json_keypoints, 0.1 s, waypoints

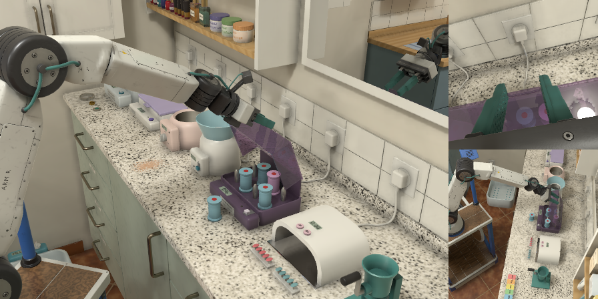R 658 602 251, 60 59 -54, 70 -71 0, 40. Camera 906 -615 803, -25 85 -46, 96 28 -1
{"arm": {"points": [587.0, 531.3, 316.0, 637.3, 623.6, 250.9, 679.6, 581.0, 250.9]}}

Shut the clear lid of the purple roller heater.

{"arm": {"points": [562.8, 507.6, 294.1, 617.1, 599.7, 233.1, 655.7, 560.9, 233.5]}}
